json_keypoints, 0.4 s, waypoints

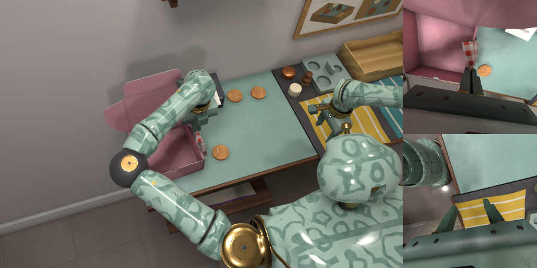R 439 -178 103, 0 1 -100, 100 7 0, 60. L 522 238 140, 0 0 -100, 14 -99 0, 3. Base. Camera -79 427 1145, 49 -17 -86, -24 -97 5
{"right": {"points": [439.0, -179.8, 223.1, 399.4, -181.2, 102.9, 479.4, -175.4, 103.2]}, "left": {"points": [521.4, 238.0, 259.6, 523.3, 226.3, 139.7, 520.0, 248.8, 139.6]}, "base": [0.0, 0.0, 0.000]}

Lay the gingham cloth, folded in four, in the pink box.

{"right": {"points": [438.9, -179.8, 223.2, 399.3, -181.3, 103.0, 479.3, -175.5, 103.3]}, "left": {"points": [512.9, 320.8, 192.0, 515.0, 308.9, 72.0, 511.5, 333.5, 72.1]}, "base": [0.1, 0.1, 0.000]}
